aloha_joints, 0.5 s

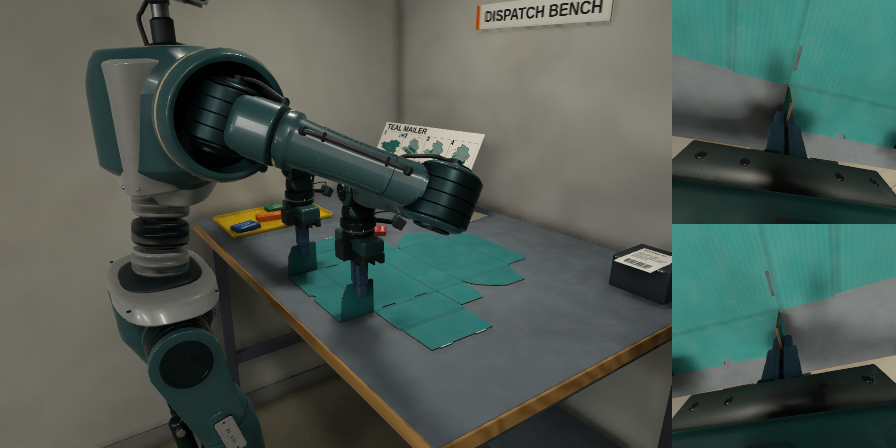R joints 65 43 -98 123 61 -80 84, 315 -136 61, 0 -1 -100, 0 -100 1, 2. L joints 71 38 -105 122 62 -76 90, 311 114 61, 0 -1 -100, 0 -100 1, 2. Torso joints 480. Base. Camera -159 -906 519, 46 83 -33, 87 -49 -3
[1.240, 0.665, -1.829, 2.135, 1.090, -1.330, 1.565, 0.02, 1.133, 0.745, -1.706, 2.144, 1.060, -1.405, 1.465, 0.02, 0.480, 0.000, 0.000, 0.000]

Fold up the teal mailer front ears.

[1.247, 0.667, -1.824, 2.144, 1.097, -1.340, 1.569, 0.23, 1.137, 0.749, -1.699, 2.149, 1.073, -1.405, 1.461, 0.23, 0.480, 0.000, 0.000, 0.000]
